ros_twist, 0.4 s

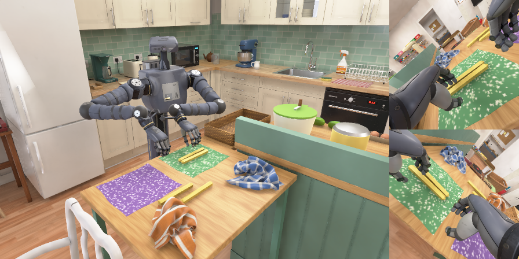R 512 -304 62, 0 2 -100, 94 35 1, 42, tips 15 18 124, 21 75 126, 4 76 126, -13 76 122, -27 78 109. L 513 -129 47, 33 0 -94, -94 -4 -33, 42, tips 14 -18 125, 21 -75 125, 4 -75 125, -13 -76 122, -28 -77 110. Base. Camera 1550 -850 679, -74 54 -40, 59 81 -2

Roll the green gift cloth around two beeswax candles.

right_twist: {linear: {x: -0.017, y: 0.074, z: -0.024}, angular: {x: 0.06, y: -0.01, z: 0.03}}
right_gripper: {position: 0.042}
right_thumb: {thumb_x: 0.000, thumb_y: 0.000, thumb_z: 0.000}
right_index: {index_x: 0.000, index_y: 0.000, index_z: 0.000}
right_middle: {middle_x: 0.000, middle_y: 0.000, middle_z: 0.000}
right_ring: {ring_x: 0.000, ring_y: 0.000, ring_z: 0.000}
right_little: {little_x: 0.000, little_y: 0.000, little_z: 0.000}
left_twist: {linear: {x: -0.055, y: 0.074, z: 0.004}, angular: {x: -0.06, y: 0.41, z: -0.14}}
left_gripper: {position: 0.042}
left_thumb: {thumb_x: 0.000, thumb_y: 0.000, thumb_z: 0.000}
left_index: {index_x: 0.000, index_y: 0.000, index_z: 0.000}
left_middle: {middle_x: 0.000, middle_y: 0.000, middle_z: 0.000}
left_ring: {ring_x: 0.000, ring_y: 0.000, ring_z: 0.000}
left_little: {little_x: 0.000, little_y: 0.000, little_z: 0.000}
cmd_vel: {linear: {x: 0.000, y: 0.000}, angular: {z: 0.000}}
